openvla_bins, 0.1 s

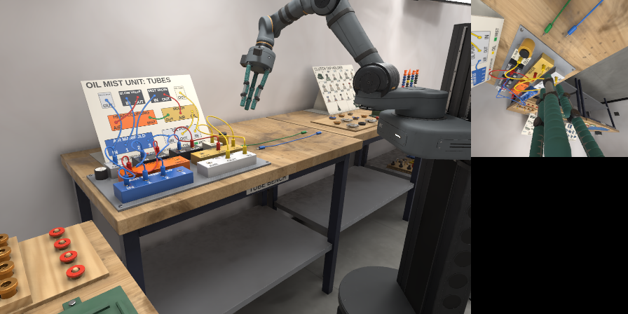R 44 -184 1094, -27 96 -9, 80 27 53, 28. Base. Camera 1184, 0 -94 -33

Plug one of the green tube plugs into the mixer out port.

130 128 133 119 141 127 56 128 128 128
